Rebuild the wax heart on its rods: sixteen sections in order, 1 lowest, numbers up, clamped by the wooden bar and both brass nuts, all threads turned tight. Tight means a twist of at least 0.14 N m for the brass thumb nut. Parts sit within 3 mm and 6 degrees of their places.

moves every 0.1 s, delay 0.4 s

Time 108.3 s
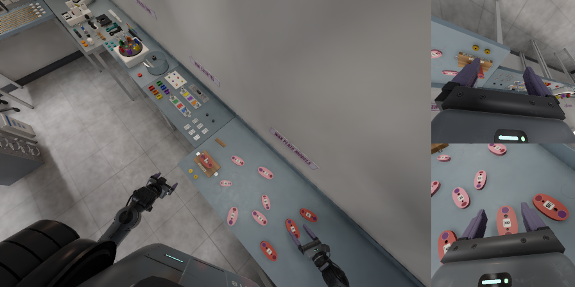C569 R606734214473561574594500534075e612615155 L434707275510590543414485549094e390628175

R500500501
hold
R499500501
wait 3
R500509500
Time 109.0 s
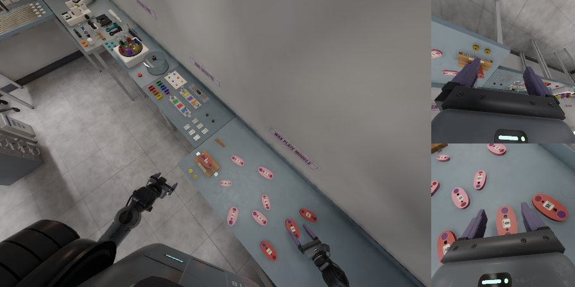C569 R606734214474562574594499534075e612615155 L434707275510590543414485549094e390628175

R500518500
R499524500
R500526500500500500460
R501522500500500500460
R500515500500500500460
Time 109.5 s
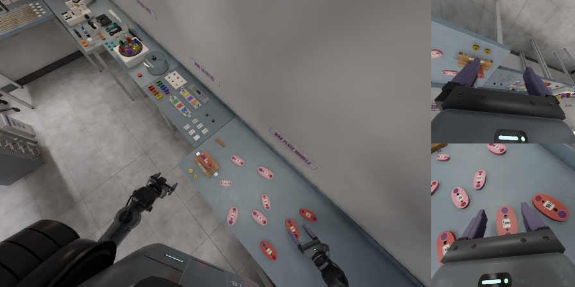C569 R606735214474562574594499534075e611616155 L434707275510590543414485549094e390628175

R500508499
R501503499499500500460
R501501500499501500460
R501501500500501499490
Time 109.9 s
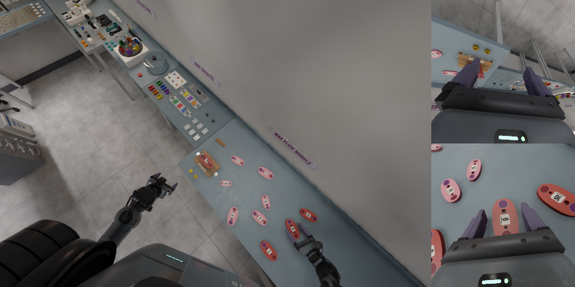C569 R606745214473561574594500534075e604627158 L434707275510590543414485549094e390628175

R500501500500500500490
R500501500499500500490
hold
hold
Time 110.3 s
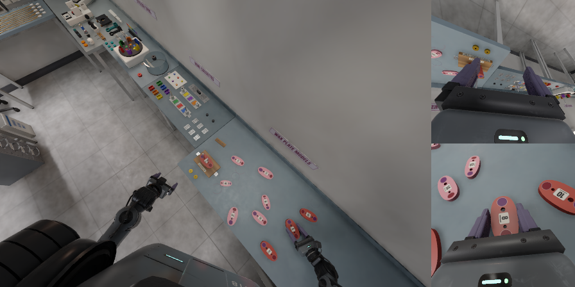C569 R606748214473561574594500534056e602629159 L434707275510590543414485549094e390628175

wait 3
R499489501
R496475503
R489463509500499500500
R478458517501497500500
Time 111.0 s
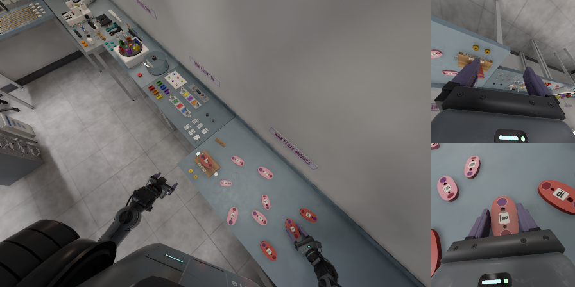C569 R606748214474561574594500533056e602629159 L434707275510590543414485549094e390628175

R466463526501496500500
R457472532500496501500
R452478536500496501500
R451481536500496500500
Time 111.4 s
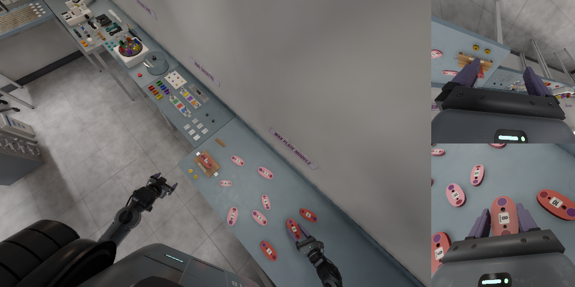C569 R603738216474562574594500534056e610618156 L434707275510590543414486549094e390628175

R452483536500495500500
R452483537500495501500
R452483537501496501500
R452483536501496500500
